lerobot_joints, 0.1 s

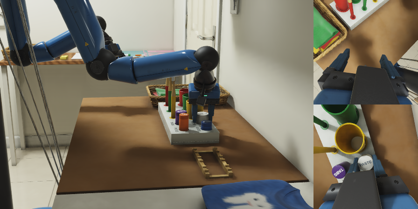R joints 44 16 85 22 -102 -92, 456 -467 54, 23 29 -93, 79 -61 1, 41. L joints -28 -3 121 27 -94 -45, 377 -58 141, 8 -57 -82, -99 -15 0, 94. Torso joints 692. Base. Camera -384 -1379 447, 56 78 -27, 81 -58 0
{"right_j1.pos": 44.3, "right_j2.pos": 15.8, "right_j3.pos": 85.4, "right_j4.pos": 22.2, "right_j5.pos": -102.5, "right_j6.pos": -92.4, "right_grip.pos": 43, "left_j1.pos": -28.0, "left_j2.pos": -3.4, "left_j3.pos": 120.7, "left_j4.pos": 27.5, "left_j5.pos": -94.3, "left_j6.pos": -45.4, "left_grip.pos": 100, "t1.pos": 691.9, "forward.pos": 0.0, "left.pos": 0.0, "turn_left.pos": 0.0}

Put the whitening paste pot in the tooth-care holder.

{"right_j1.pos": 44.3, "right_j2.pos": 15.7, "right_j3.pos": 85.4, "right_j4.pos": 22.2, "right_j5.pos": -102.5, "right_j6.pos": -92.4, "right_grip.pos": 58, "left_j1.pos": -28.0, "left_j2.pos": -3.4, "left_j3.pos": 120.7, "left_j4.pos": 27.5, "left_j5.pos": -94.2, "left_j6.pos": -45.4, "left_grip.pos": 100, "t1.pos": 691.8, "forward.pos": -0.2, "left.pos": -0.1, "turn_left.pos": 0.0}
